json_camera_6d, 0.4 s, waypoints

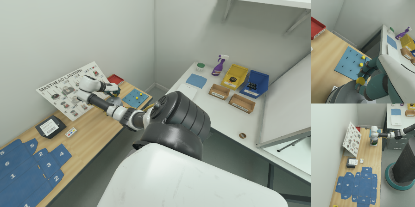R -299 -64 762, 0 58 81, 66 -61 44, 13, tips 17 33 124, 23 61 125, 6 61 125, -10 43 55, -22 42 50. Base. Head -69 54. Camera 1553, 0 -59 -81
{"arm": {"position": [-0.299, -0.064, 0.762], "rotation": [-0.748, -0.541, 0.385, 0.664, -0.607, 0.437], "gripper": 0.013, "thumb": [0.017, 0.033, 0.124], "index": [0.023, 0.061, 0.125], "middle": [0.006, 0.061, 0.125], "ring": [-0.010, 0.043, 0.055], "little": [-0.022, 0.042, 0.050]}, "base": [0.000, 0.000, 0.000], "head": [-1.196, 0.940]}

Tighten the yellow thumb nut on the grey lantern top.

{"arm": {"position": [-0.299, -0.064, 0.762], "rotation": [-0.776, -0.513, 0.366, 0.630, -0.629, 0.454], "gripper": 0.011, "thumb": [0.016, 0.033, 0.124], "index": [0.024, 0.062, 0.125], "middle": [0.006, 0.062, 0.125], "ring": [-0.010, 0.042, 0.056], "little": [-0.022, 0.042, 0.050]}, "base": [0.000, -0.001, 0.000], "head": [-1.181, 0.931]}
